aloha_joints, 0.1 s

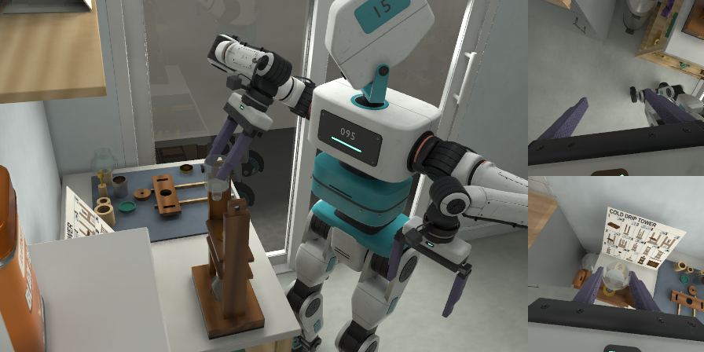R joints 125 21 -91 91 91 -98 -96, 525 -90 444, 51 -14 -85, -27 -96 0, 56. L joints 141 83 -124 124 -76 101 -139, 329 370 267, 0 0 -100, 0 -100 0, 128. Torso joints 385. Base. Camera 1129 646 1042, -60 -58 -54, -72 69 5
[2.453, 1.443, -2.157, 2.164, -1.323, 1.756, -2.430, 1.00, 2.182, 0.358, -1.587, 1.597, 1.584, -1.711, -1.674, 0.44, 0.385, 0.000, 0.000, 0.000]

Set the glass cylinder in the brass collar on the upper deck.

[2.453, 1.445, -2.157, 2.164, -1.323, 1.756, -2.430, 1.00, 2.142, 0.351, -1.612, 1.692, 1.555, -1.676, -1.563, 0.38, 0.385, 0.000, 0.000, 0.000]
